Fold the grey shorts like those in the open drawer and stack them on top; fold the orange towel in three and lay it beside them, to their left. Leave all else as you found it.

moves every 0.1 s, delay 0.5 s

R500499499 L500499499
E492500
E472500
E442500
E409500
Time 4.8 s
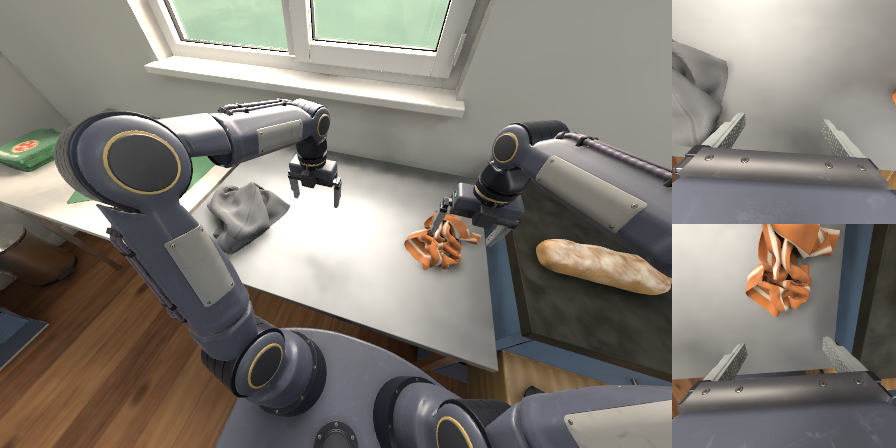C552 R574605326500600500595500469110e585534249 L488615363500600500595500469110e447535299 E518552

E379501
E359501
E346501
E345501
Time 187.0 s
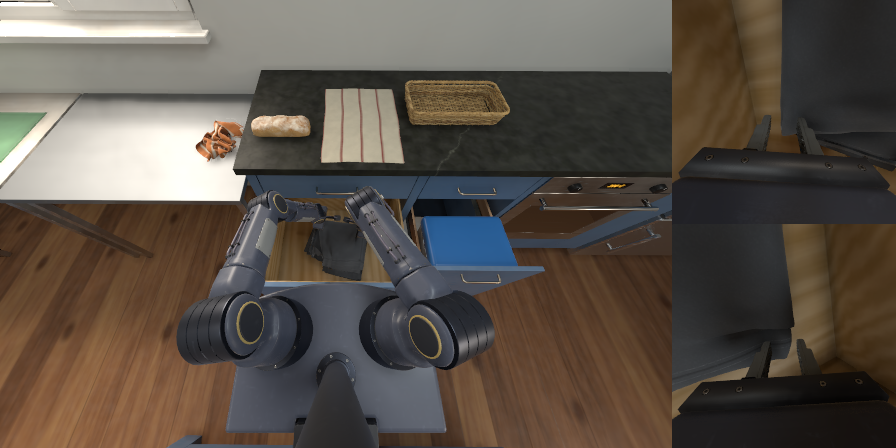C562 R538755380507593535520464591036e522628333 L485756392508593535481536409036e453636336 E500562

R494464476495500501500 L496463477495500501500
R494463476495500501500 L497462477495500501500
R495463476495500501500 L497462477495500501500
R495463477495499501500 L497463478495500501500
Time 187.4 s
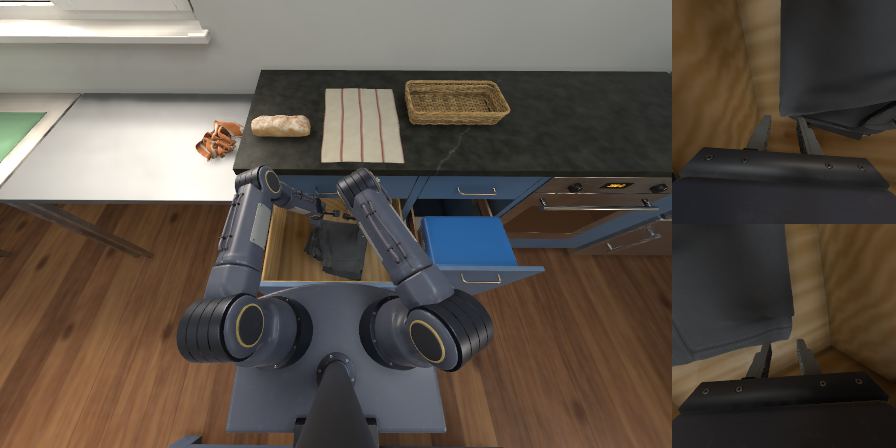C562 R536739373507595531520468593036e517609333 L484739385507595531480532407036e451615340 E500562

R496462479495500501500 L496462479495500501500
R497462481495500501500 L496462480495501501500
R498462485495500501500 L495462481495501501500e478475489
R499463489495500501503e552467495 L495463483495499501500
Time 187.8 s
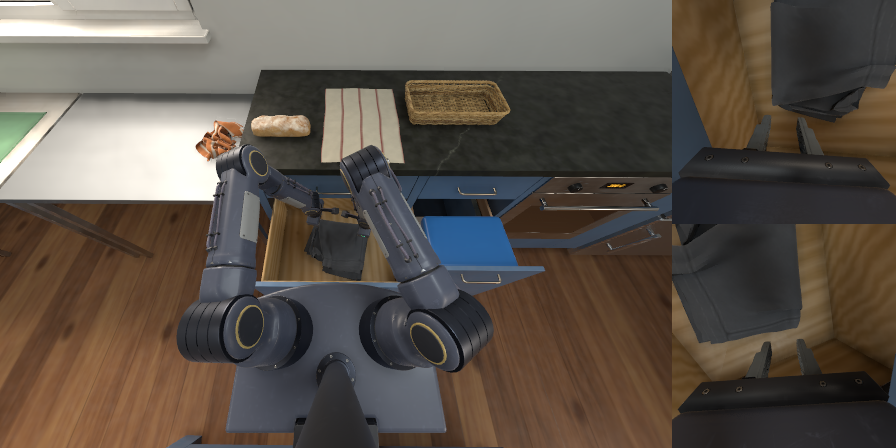C562 R534723363506597525521475595036e519591331 L482723376505597525480525405036e448598339 E500562

R500463492496504501500e550471492 L493462485496494501500
R503463494497508501504 L492462486497490500503
R504461494498510502500 L490461487497488500500
R506462494498510502506 L488462487497488500505
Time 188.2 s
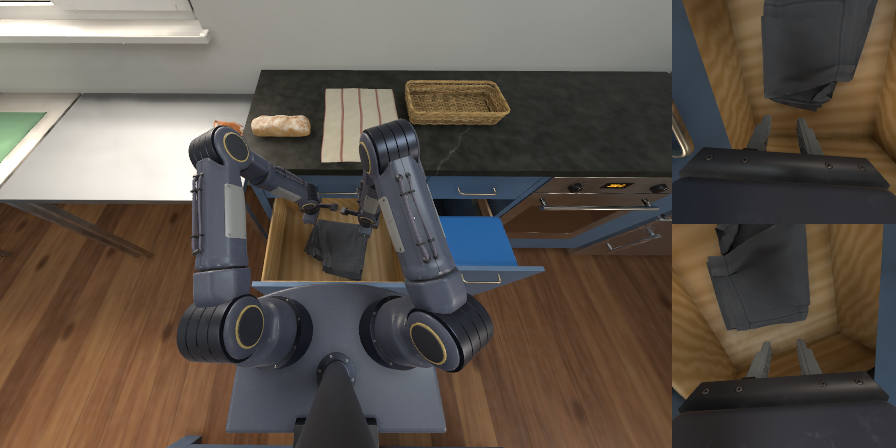C562 R532707355504598518521482596036e529572328 L481707368504598518479519404036e442583336 E500562

R508462495498509501500 L486462488497488499500
R510462496497509501500 L484462488497488499500
R512462496497510501500 L482462489497488500500
R514461496498510501503 L481460489497488500503
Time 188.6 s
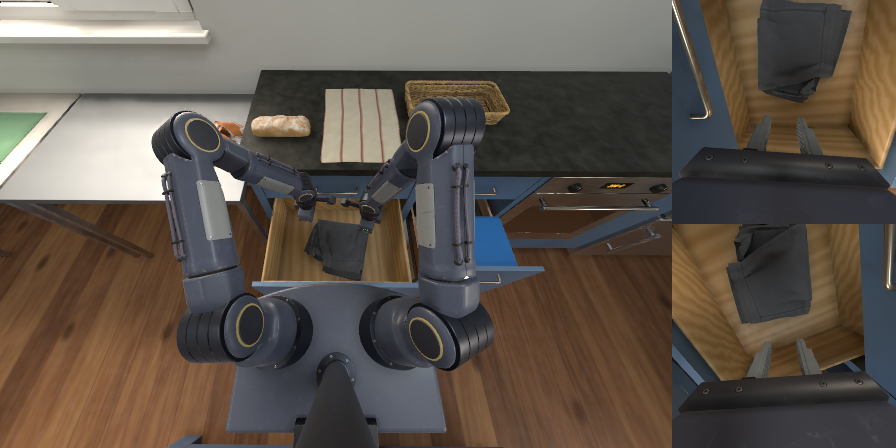C562 R532691351504599512526487596036e547559324 L478691361502599513487513402036e434571329 E500562

R515461496498510501500 L479460489498488500500
R517461496498510501500 L478461490498488500500
R519461497498509501500 L477462491497488500500
R520461497498509501504 L476461492497488500504
